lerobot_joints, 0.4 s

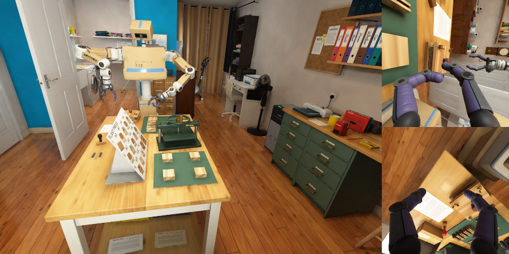R joints 104 57 -123 127 -69 -7 39, 285 -352 977, 0 -1 -100, -47 88 -1, 79, tips 0 -49 146, 0 47 147. L joints 63 29 -107 87 -3 14 -124, 381 -18 952, 8 -90 -43, 3 -43 90, 0, tips 0 0 146, 0 -11 108. Torso joints 620. Base. Camera 1986 -213 1464, -85 32 -41, 33 94 5
{"right_j1.pos": 103.7, "right_j2.pos": 57.1, "right_j3.pos": -122.9, "right_j4.pos": 127.0, "right_j5.pos": -68.8, "right_j6.pos": -7.3, "right_j7.pos": 38.7, "right_grip.pos": 63, "right_thumb_x.pos": 0.0, "right_thumb_y.pos": -48.6, "right_thumb_z.pos": 146.3, "right_index_x.pos": 0.0, "right_index_y.pos": 47.4, "right_index_z.pos": 146.9, "left_j1.pos": 62.6, "left_j2.pos": 28.7, "left_j3.pos": -107.2, "left_j4.pos": 86.8, "left_j5.pos": -3.3, "left_j6.pos": 14.3, "left_j7.pos": -124.2, "left_grip.pos": 0, "left_thumb_x.pos": 0.0, "left_thumb_y.pos": 0.1, "left_thumb_z.pos": 146.1, "left_index_x.pos": 0.0, "left_index_y.pos": -10.7, "left_index_z.pos": 108.2, "t1.pos": 619.9, "forward.pos": 0.0, "left.pos": 0.0, "turn_left.pos": 0.0}

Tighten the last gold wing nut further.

{"done": true}
